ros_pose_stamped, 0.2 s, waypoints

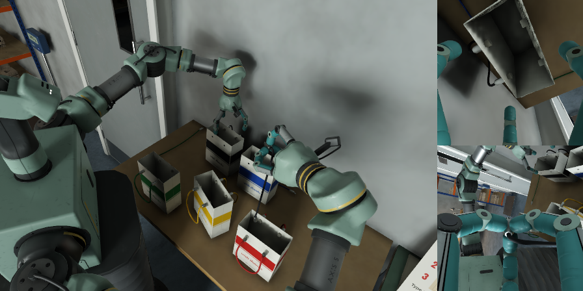R 519 -89 1371, 0 94 -35, -9 -34 -93, 6, tips 0 -12 133, 8 4 132, -11 6 132. L 611 331 1092, 0 -1 -100, -91 -42 0, 121, tips 0 69 146, 60 -34 147, -59 -34 147. Base. Camera 224 -480 1801, 29 67 -68, 94 -35 6
right_pose: {position: {x: 0.5193, y: -0.0889, z: 1.3711}, orientation: {x: -0.820, y: 0.039, z: 0.024, w: 0.571}}
right_gripper: {position: 0.0063}
right_thumb: {thumb_x: 0.0000, thumb_y: -0.0122, thumb_z: 0.1329}
right_index: {index_x: 0.0080, index_y: 0.0037, index_z: 0.1320}
right_middle: {middle_x: -0.0107, middle_y: 0.0064, middle_z: 0.1322}
left_pose: {position: {x: 0.6112, y: 0.3307, z: 1.0920}, orientation: {x: 0.842, y: -0.539, z: 0.003, w: 0.004}}
left_gripper: {position: 0.1212}
left_thumb: {thumb_x: 0.0000, thumb_y: 0.0687, thumb_z: 0.1465}
left_index: {index_x: 0.0596, index_y: -0.0344, index_z: 0.1467}
left_middle: {middle_x: -0.0590, middle_y: -0.0342, middle_z: 0.1471}
base: {forward: 0.0000, left: 0.0000, turn_left: 0.000}

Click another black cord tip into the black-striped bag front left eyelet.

right_pose: {position: {x: 0.5190, y: -0.0887, z: 1.3712}, orientation: {x: -0.819, y: 0.039, z: 0.024, w: 0.572}}
right_gripper: {position: 0.0083}
right_thumb: {thumb_x: 0.0000, thumb_y: 0.0048, thumb_z: 0.1184}
right_index: {index_x: -0.0140, index_y: -0.0080, index_z: 0.1104}
right_middle: {middle_x: 0.0125, middle_y: -0.0075, middle_z: 0.1101}
left_pose: {position: {x: 0.6116, y: 0.3329, z: 1.0919}, orientation: {x: 0.837, y: -0.547, z: 0.001, w: 0.001}}
left_gripper: {position: 0.1210}
left_thumb: {thumb_x: 0.0000, thumb_y: 0.0689, thumb_z: 0.1464}
left_index: {index_x: 0.0600, index_y: -0.0345, index_z: 0.1467}
left_middle: {middle_x: -0.0594, middle_y: -0.0343, middle_z: 0.1470}
base: {forward: 0.0000, left: 0.0002, turn_left: -0.001}
